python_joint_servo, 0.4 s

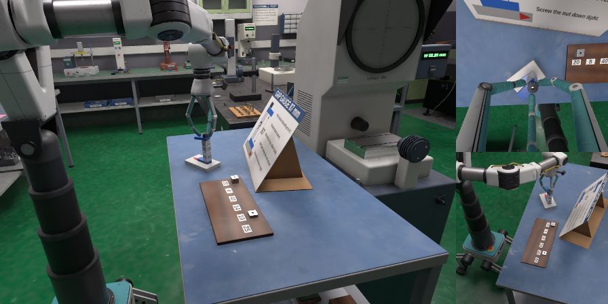R joints 95 -2 -111 68 -78 72 7, 502 171 144, 0 0 -100, -49 -87 0, 31, tips 0 -22 199, 19 11 199, -19 11 199. Torso joints 481. Base. Camera 422 -883 498, 14 91 -38, 99 -17 -3
arm.servo_j([1.652, -0.042, -1.941, 1.195, -1.354, 1.259, 0.128])
arm.gripper.move(0.031)
arm.move_thumb(0.000, -0.022, 0.199)
arm.move_index(0.019, 0.011, 0.199)
arm.move_middle(-0.019, 0.011, 0.199)
torso.move(0.481)
base.move(0.000, 0.000, 0.000)

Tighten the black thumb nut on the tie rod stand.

arm.servo_j([1.620, -0.030, -1.887, 1.198, -1.411, 1.295, -0.892])
arm.move_index(0.019, 0.010, 0.199)
